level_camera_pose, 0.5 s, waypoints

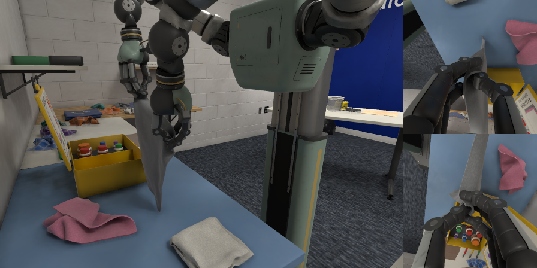R -192 71 709, 8 99 -7, -60 -1 -80, 0, tips 0 -7 144, 23 -6 143, 0 9 150, -23 -7 143. L -72 170 541, -5 94 35, -94 8 -34, 0, tips 0 5 145, 23 10 142, 0 -11 149, -23 4 142. Base. Camera 412, 0 28 96, 100 -1 0
R452518427508599493440499420000t500500500i500500500m500500500r500500500 L482542385495594535406508466000t500500500i500500500m500500500r500500500 B500500500

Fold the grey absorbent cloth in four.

R450523429509599492436500423000t500510494m500484494 L480534383498599514410505456000t500481488m500518493r500502499
